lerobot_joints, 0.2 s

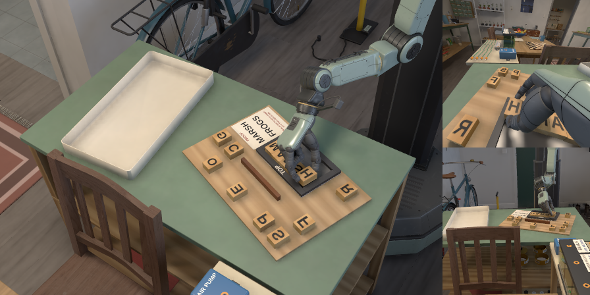R joints 29 6 97 25 -63 9, 624 -151 860, 26 43 -86, 86 -51 1, 28, tips 19 24 149, 19 88 150, 8 53 76, -13 51 68. Torso joints 696. Camera 1613 183 2130, -57 -35 -75, -46 88 -6
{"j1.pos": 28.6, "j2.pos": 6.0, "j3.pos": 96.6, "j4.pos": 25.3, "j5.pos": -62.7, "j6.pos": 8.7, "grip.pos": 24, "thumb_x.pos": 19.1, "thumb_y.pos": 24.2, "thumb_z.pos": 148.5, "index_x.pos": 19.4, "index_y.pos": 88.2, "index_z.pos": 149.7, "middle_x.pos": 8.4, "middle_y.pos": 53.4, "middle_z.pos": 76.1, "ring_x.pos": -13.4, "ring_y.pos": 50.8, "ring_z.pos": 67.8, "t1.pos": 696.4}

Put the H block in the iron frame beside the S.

{"j1.pos": 28.9, "j2.pos": 5.9, "j3.pos": 95.9, "j4.pos": 25.6, "j5.pos": -62.2, "j6.pos": 8.2, "grip.pos": 10, "thumb_x.pos": 19.6, "thumb_y.pos": 34.7, "thumb_z.pos": 146.7, "index_x.pos": 20.8, "index_y.pos": 77.4, "index_z.pos": 147.9, "middle_x.pos": 8.4, "middle_y.pos": 53.4, "middle_z.pos": 76.0, "ring_x.pos": -13.4, "ring_y.pos": 50.9, "ring_z.pos": 67.7, "t1.pos": 696.5}
